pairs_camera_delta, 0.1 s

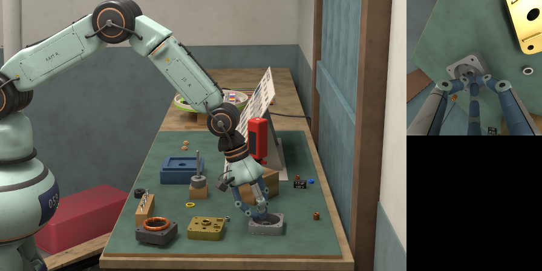R 141 191 1553, 36 92 17, -28 -7 96, 5, tips 0 -10 147, 9 6 147, -9 6 147. Base. Camera 693, -2 -96 -29

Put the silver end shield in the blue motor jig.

position x=-3 y=-12 z=-2 rotation rx=+0.1 ry=+0.0 rz=+0.2 grip=+9 thumb thumb_x=+0 thumb_y=+1 thumb_z=-1 index index_x=+12 index_y=+10 index_z=+5 middle middle_x=+0 middle_y=+0 middle_z=+0 | base forward=+0 left=+0 turn_left=+0.0
